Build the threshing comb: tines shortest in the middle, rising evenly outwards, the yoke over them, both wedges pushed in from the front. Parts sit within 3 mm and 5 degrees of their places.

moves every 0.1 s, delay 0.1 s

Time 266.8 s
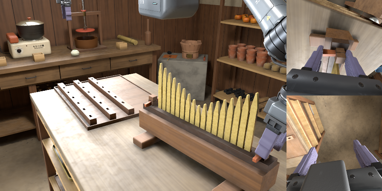C523 R393552648500600500456500590094e442463701 L578597384480597510423490437054e574500455

hold
hold
hold
hold
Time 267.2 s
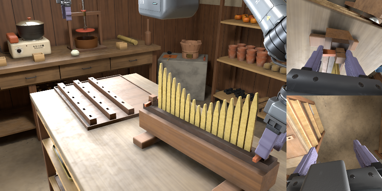C523 R393552648500600500456500590094e442463701 L578597384480597510423490437054e574500455

hold
hold
hold
hold
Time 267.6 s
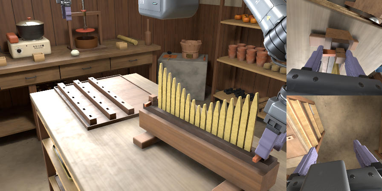C523 R393552648500600500456500590094e442463701 L578597384480597510423490437054e574500455

hold
hold
hold
hold
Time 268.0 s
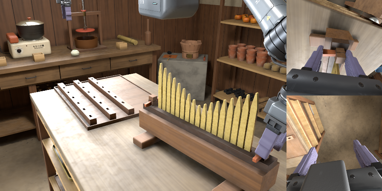C523 R393552648500600500456500590094e442463701 L578597384480597510423490437054e574500455

hold
hold
L498500499499500501512
L499499499
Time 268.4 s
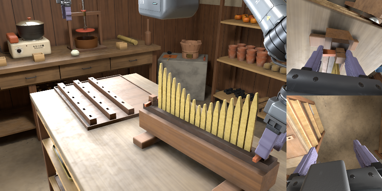C523 R393552648500600500456500590094e442463701 L578597384480597510423490437054e574500455

L500493499
L500484500500500500496
L503473502
L507467506
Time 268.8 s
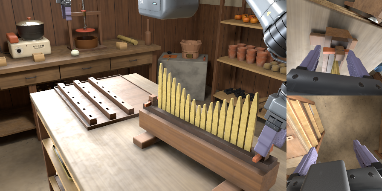C523 R393552648500600500456500590094e442463701 L578592384480597510423490437066e575495456

L512467510e511481506
L515469512500500500500
L517470514
L519466516
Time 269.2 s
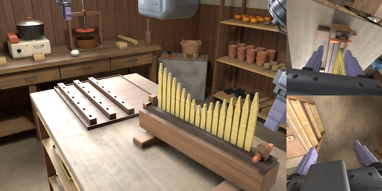C523 R393552648500600500456500590094e442463701 L583577388479597509423489437050e581486460

L519466517
L514475512
L508487507
L503495504
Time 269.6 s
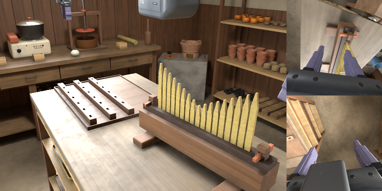C523 R393552648500600500456500590094e442463701 L590565395479597509423489437050e586478464

hold
hold
hold
hold
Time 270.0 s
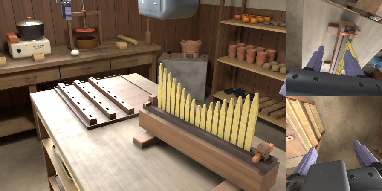C523 R393552648500600500456500590094e442463701 L590564395479597509423490437050e586478465

hold
hold
hold
hold
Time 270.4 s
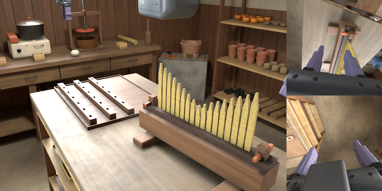C523 R393552648500600500456500590094e442463701 L590564395479597509423490437050e586478465

hold
hold
hold
hold
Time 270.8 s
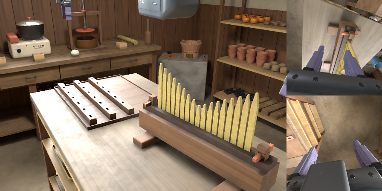C523 R393552648500600500456500590094e442463701 L590564395479597509423490437050e586478465

done
